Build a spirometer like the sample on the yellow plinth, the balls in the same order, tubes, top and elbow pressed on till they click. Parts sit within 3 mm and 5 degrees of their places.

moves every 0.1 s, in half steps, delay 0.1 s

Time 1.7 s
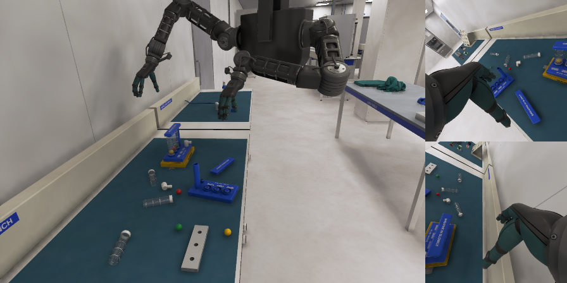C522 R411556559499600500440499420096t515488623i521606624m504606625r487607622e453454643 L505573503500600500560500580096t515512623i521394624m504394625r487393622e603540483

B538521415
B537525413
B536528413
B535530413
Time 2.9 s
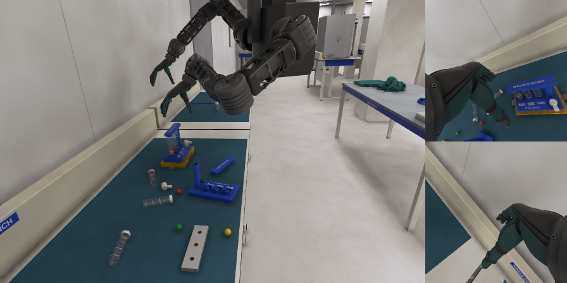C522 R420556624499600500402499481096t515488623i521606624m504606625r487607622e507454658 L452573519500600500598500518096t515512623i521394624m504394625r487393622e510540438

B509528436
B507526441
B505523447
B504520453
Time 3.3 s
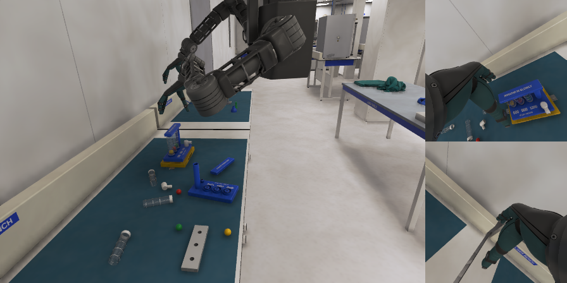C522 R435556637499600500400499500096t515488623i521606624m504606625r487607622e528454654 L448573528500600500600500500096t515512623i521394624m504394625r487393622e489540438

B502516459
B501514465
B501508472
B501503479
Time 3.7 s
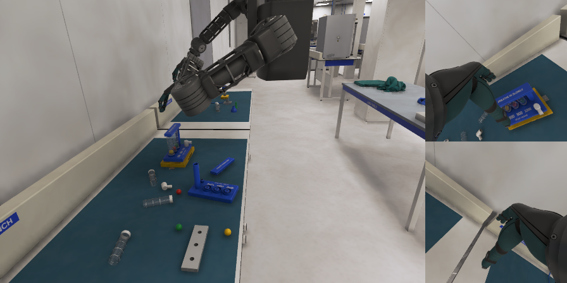C522 R448556644500600500401500511096t515488623i521606624m504606625r487607622e542453650 L447573535500600500599500488096t515512623i521394624m504394625r487393622e477540441

B500499486
hold
hold
hold
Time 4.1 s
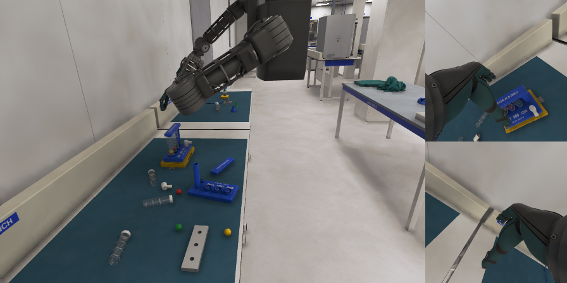C522 R452556648500600501401500515096t515488623i521606624m504606625r487607622e548453651 L448573539500600500599500485096t515512623i521394624m504394625r487393622e473540444

hold
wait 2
Li499500500m500510500r500504501
Li497500500m500534493r500524499
Li495500500m501554471r501558481
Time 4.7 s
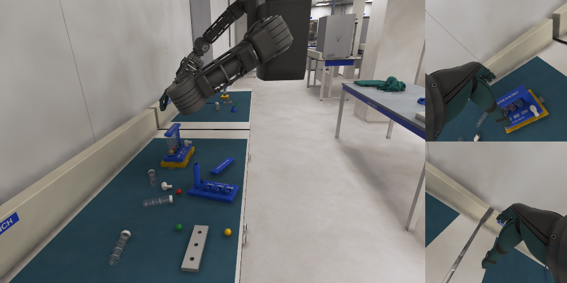C522 R452556648500600501401500515096t515488623i521606624m504606625r487607622e548453650 L448573539500600500599500485096t515512623i521394624m504396625r488394622e473540444

Li495500500m502548457r502559455
Lm502525463r503536450
hold
Lm500502493r500499488
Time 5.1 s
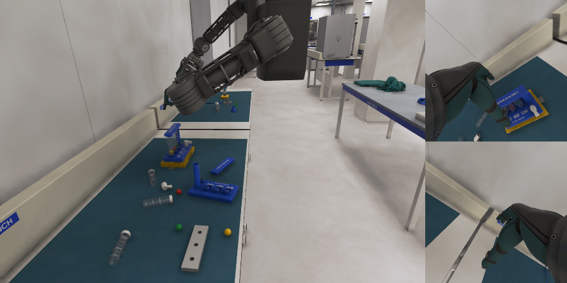C522 R452556648500600501401500515096t515488623i521606624m504606625r487607622e548453650 L448573539500600500599500485072t515512623i515395624m506455584r490460580e473540444

Lm500501495r500500495
Lm500500496r500500497
hold
hold
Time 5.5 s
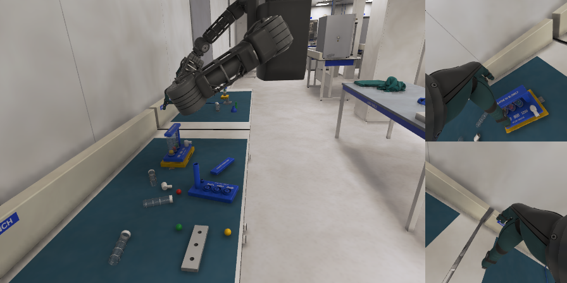C522 R452556648500600501401500515096t515488623i521606624m504606625r487607622e548453650 L448573539500600500599500485072t515512623i515395624m506457575r490460567e473540444

hold
L499500491t500491502i500515502
L497502478500504500500t500488502i500518502
L495512457497516499500t500487501i500515501
L496522440496530501500t500490500i500511500
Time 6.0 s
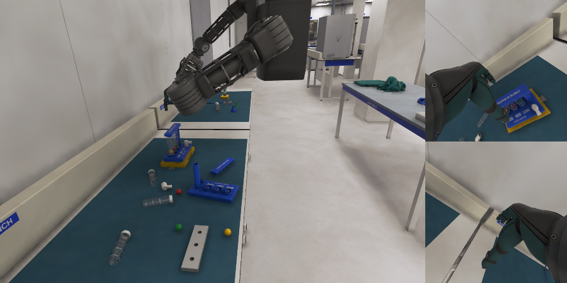C522 R452556648500600501401500515096t515488623i521606624m504606625r487607622e548453650 L447574536500600500599500483054t515502625i515410626m506456575r490460566e473539441

L495528431491546501500t500491500i500504500
L496530433489560502500t500490500i500504500e536464399
L495528436491568504500t500496500i501506500m500500499r500500499e539456404
L495526436491570504500t501477497i502526495m500500497r500500498
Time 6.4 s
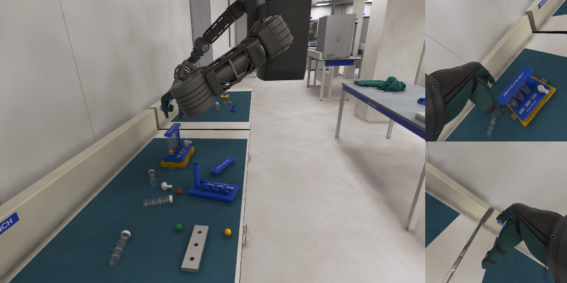C522 R452556648500600501401500515096t515488623i521606624m504606625r487607622e548453650 L446580521497600493586499449038t515490625i515417626m506456575r490460566e480535423

L497528435492570506500t500499500i500500499m500501500r500499500
L495526436493570507500t499502500m500500501r500500501
L495528436492570510500i499486502r500500501
L495526436492570510500
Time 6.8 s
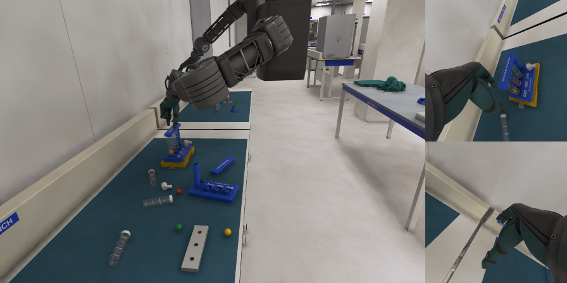C522 R452556648500600500401500515096t515488623i521606624m504606625r487607622e548454650 L445585508488599490550497413032t515486625i515421625m506457574r490460566e489526406

L497526437494568509500
L495526438497564509500e523464473
L496526440498562511500
L496524440498562511500
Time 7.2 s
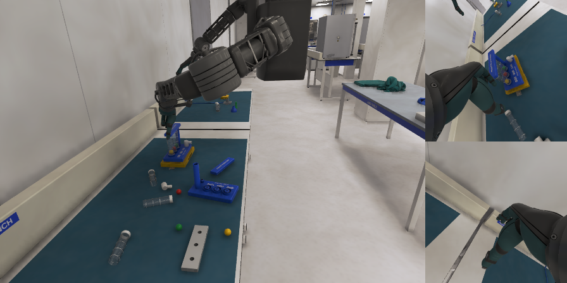C522 R452556648500600501401500515096t515488623i521606624m504606625r487607622e548453650 L444591495478597495504496400035t515487625i515418626m506456574r490460566e496519398

L499528441499564510500
L497530442501566512500
L496534440503568512500
L496538440503570512500
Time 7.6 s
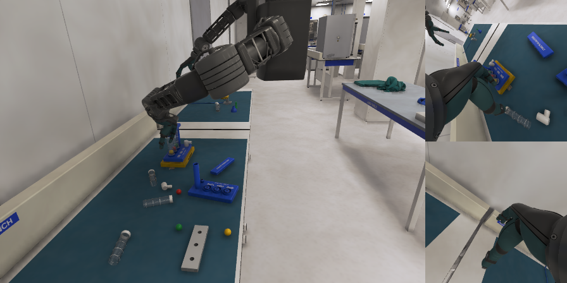C522 R452556648500600501401500515096t515488623i521606624m504606625r487607622e548453650 L443597482470595507460494409035t515487625i515418626m506456574r490460566e500518395

L496542440505570511500
L494546444505570511500
L494552451507568510500e474518522
L494558458506560508500e472520526
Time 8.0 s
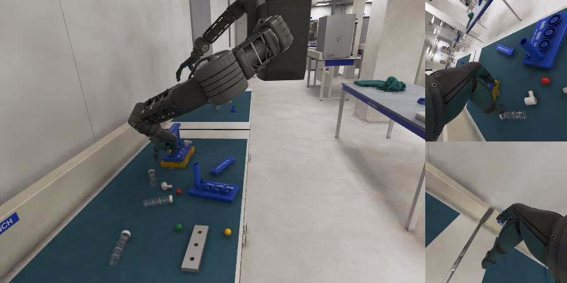C522 R452556648500600501401500515096t515488623i521606624m504606625r487607622e548453650 L442606470472592526421493439035t515487625i515418626m506456574r490460566e499521396

L495558467504548507500
L498556479503530505500
L499548491502516503500
L499538496
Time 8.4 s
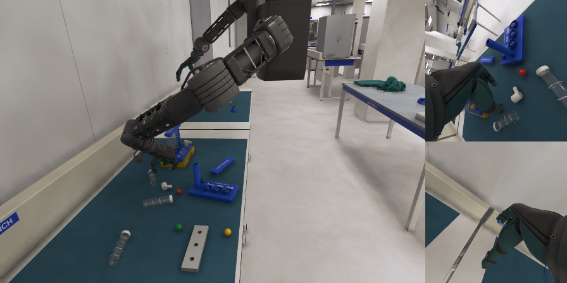C522 R452556648500600501401500515096t515488623i521606624m504606625r487607622e548453650 L442618465478590537407492465035t515487625i515418626m506456574r490460566e494526402

L499526498
hold
L500504500
hold
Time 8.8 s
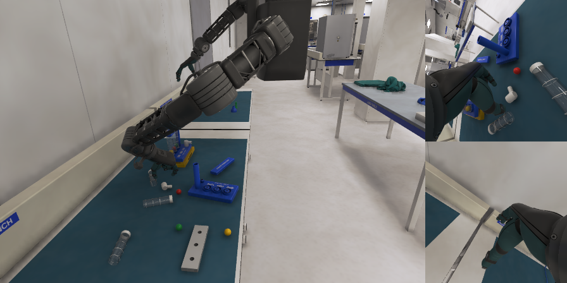C522 R452556648500600501401500515096t515488623i521606624m504606625r487607622e548453650 L442622465478590538406491466035t515487625i515418626m506456574r490460566e493529404

hold
L502510499499502498500
L502524499
L504536499
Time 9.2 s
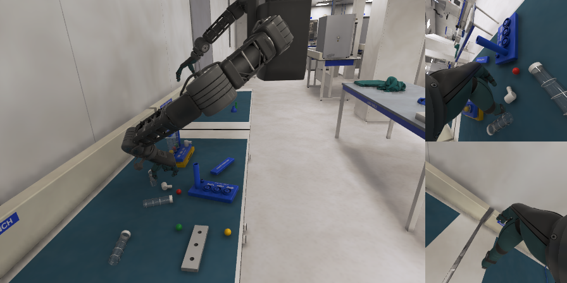C522 R452556648500600501401500515096t515488623i521606624m504606625r487607622e548453650 L442624464479590537406492467035t515487625i515418626m506456574r490460566e493530404

L504540499
L502536499
L500530500
L500522500
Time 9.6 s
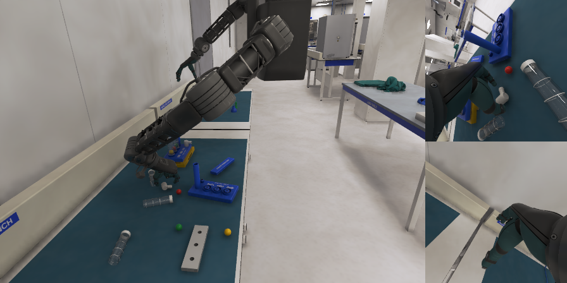C522 R452556648500600501401500515096t515488623i521606624m504606625r487607622e548453650 L443632464479590538406492467035t515487625i515418626m506456574r490460566e492534407

L500518500
hold
hold
L499500498
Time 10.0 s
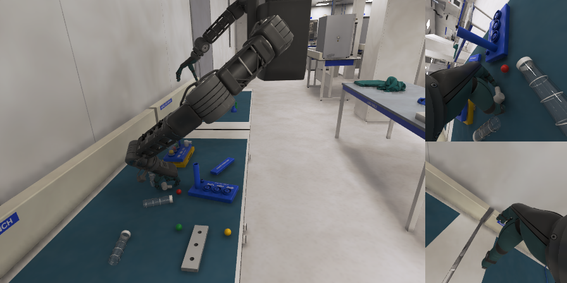C522 R452556648500600501401500515096t515488623i521606624m504606625r487607622e548453650 L443635464479590537406492467035t515487625i515418626m506456574r490460566e492536409

hold
Lt500494500i500505500
hold
Lt500494500i500505500
Lt500495500i500505500
Lt500496500i500505500
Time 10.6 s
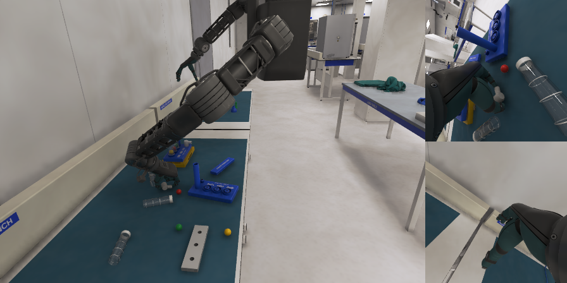C522 R452556648500600501401500515096t515488623i521606624m504606625r487607622e548453650 L443635464479590537406492467027t515482625i515423626m506456574r490460566e492536409

Lt500496500i500506500
Lt500499499i500502499
Lt501494499i501506499m500500499r500500499
Lt501489498i501510498m500500497r500500497
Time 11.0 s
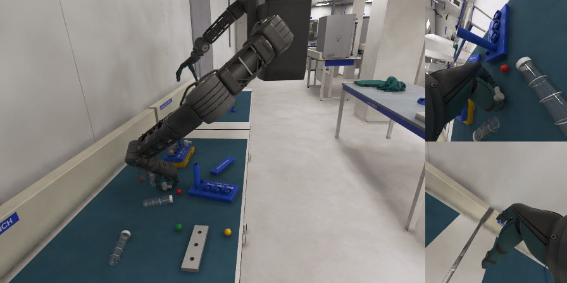C522 R452556648500600501401500515096t515488623i521606624m504606625r487607622e548453650 L443635464479590537406492467023t515480625i515427625m506456574r490460566e492536409

Lt501487498i501511498
L500498500m500500497r500500497
L500488500i501512498m500500497r500500497
L503476501497500499500m500500497
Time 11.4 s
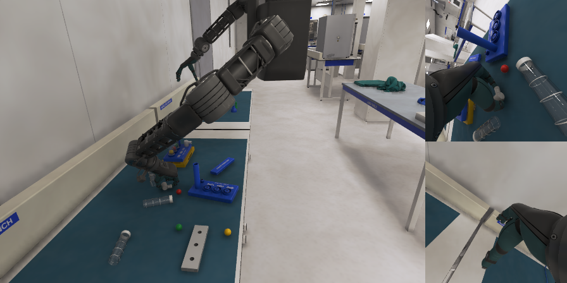C522 R452556648500600501401500515096t515488623i521606624m504606625r487607622e548453650 L443634464479590537406492467021t515478625i515427625m506456571r490460563e492536409

L519470504491494497500m500500497r500500497e505472479
L537470509483488492500
L542476513470478484500m500500497r500499497
L537482516458468477500
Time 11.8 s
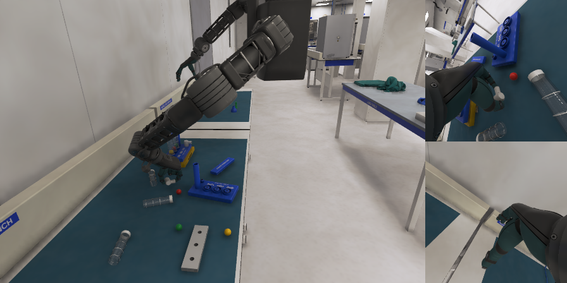C522 R452556647500600501401500514096t515488623i521606624m504606625r487607622e548453650 L448629465480594528408492462021t515478625i515428625m506456567r490460559e493531405

L533484517453464473500m500500497r500499498
L532486515453464469500
L531488513455464465500
L529490512458464463500t500488497m500499499r500499499
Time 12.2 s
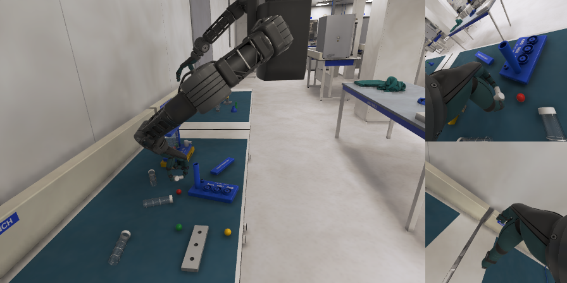C522 R452556648500600501401500515096t515488623i521606624m504606625r487607622e548453650 L455626467497600492419493442021t515478625i515428625m506456564r490459557e490529407

L528490510460464462500e468506538
L528492510461464459500
L527492511464464457500
L528494510468464456500
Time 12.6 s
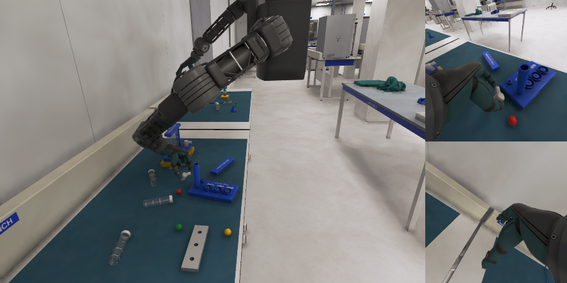C522 R451556648500600501401500515096t515488623i521606624m504606625r487607622e548453650 L462623468530589467434494425022t515478624i515428625m506455563r490458556e483531415

L529494507472464454500
L528496505473464453500
L527498504478466452500
L528498503482468455500
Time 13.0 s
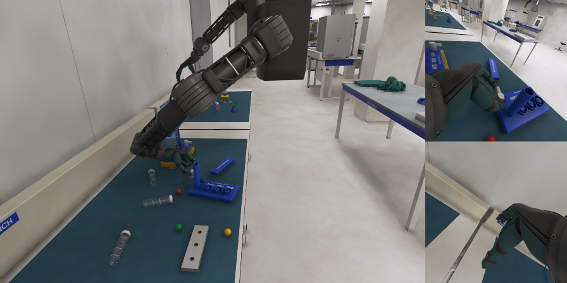C522 R452556648500600501401500515096t515488623i521606624m504606625r487607622e548453650 L470621469566565463455495411022t514478624i515428625m506455563r490458556e481536423

L528498503486474461500e504522517
L528500503490482471500
L518510502494490484500
L510520501
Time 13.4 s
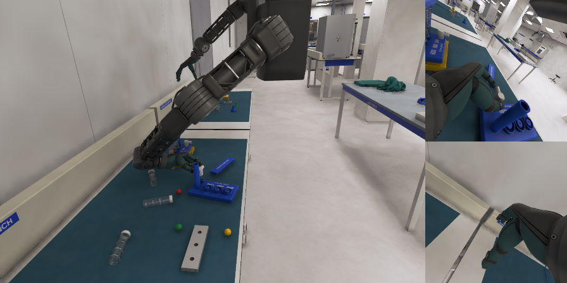C522 R452556648500600501401500515096t515488623i521606624m504606625r487607622e548453650 L477620470586543471469496405022t514478624i515428625m506455563r490458556e481542426

hold
L500506500
hold
hold
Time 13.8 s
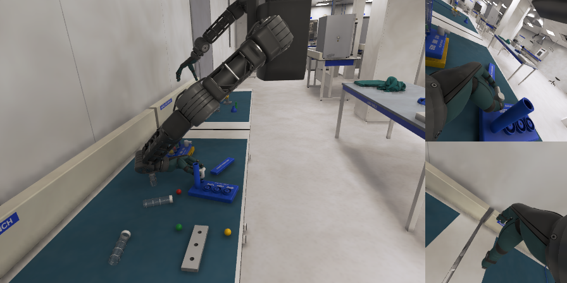C522 R452556648500600501401500515096t515488623i521606624m504606625r487607622e548453650 L477623470586542471470496405022t514478624i515428625m506455563r490458556e482544428

L501506497
L498512494
L500514493
L501514497500502500500
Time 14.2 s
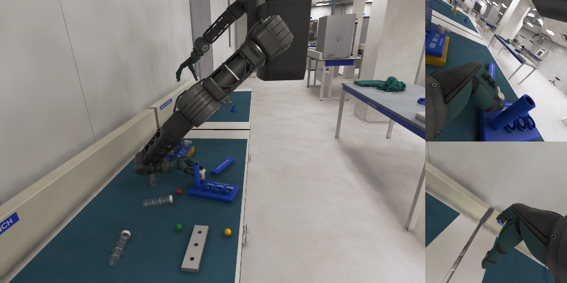C522 R452556648500600501401500515096t515488623i521606624m504606625r487607622e548453650 L477624469586542471470496405022t514478624i515428625m506455563r490458556e482544429

L502514499
L500514500
L499512498
L499510498
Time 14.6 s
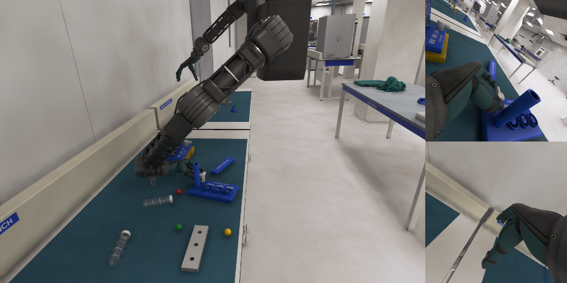C522 R452556648500600501401500515096t515488623i521606624m504606625r487607622e548453650 L477627469586542471469496405022t514478624i515428625m506455563r490458556e482546431

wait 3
Lt500494499i501506499
Lt500501500i500501500
Lt500502500i500498500
Lt500504500i500497500
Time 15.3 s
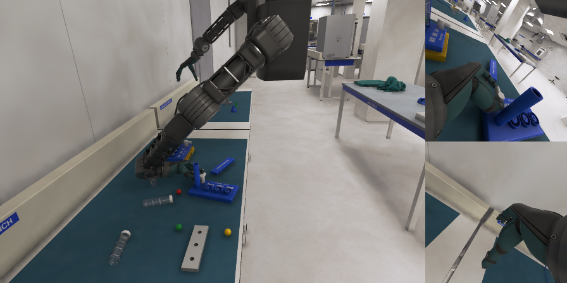C522 R452556648500600501401500515096t515488623i521606624m504606625r487607622e548453650 L477628469586542471469496405023t515479624i515427625m506455563r490458556e482547432

L500500500i500497500
Lt500502500
L501494502m500500501r500500501
L500486500t500501500
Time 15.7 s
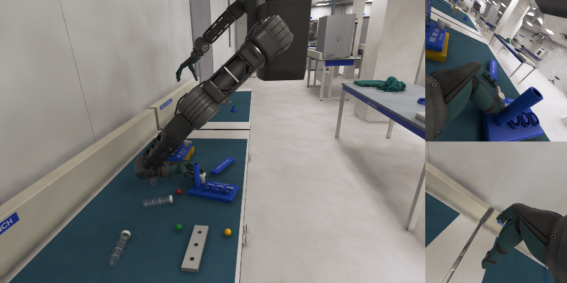C522 R452556648500600501401500515096t515488623i521606624m504606625r487607622e548453650 L477628469586542471469496405027t515482624i515423626m506455563r490458556e482547432

L500476500m500501504r500501503
L500468500m500501505r500501505
L500468500i500501500m500501505r500501505
L499474498r500501503
